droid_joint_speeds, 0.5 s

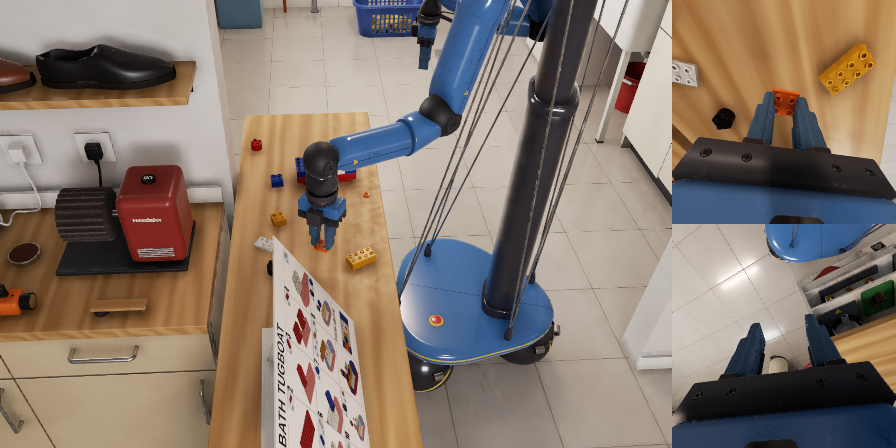R joints 1 -31 141 0 -110 -1, 237 -218 157, 0 0 -100, 0 100 0, 50. L joints 47 11 87 0 -98 31, 366 529 70, 0 1 -100, -98 21 0, 25. Torso joints 832. Base. Camera 100 1519 1034, 17 -73 -67, -97 -23 0

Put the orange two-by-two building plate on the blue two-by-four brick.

[0.00, 0.00, 0.00, 0.00, 0.00, 0.00, 0.47, -0.56, -0.15, 0.25, 0.00, -0.12, -0.14, 1.00, 0.000, 0.000, 0.000, 0.000]
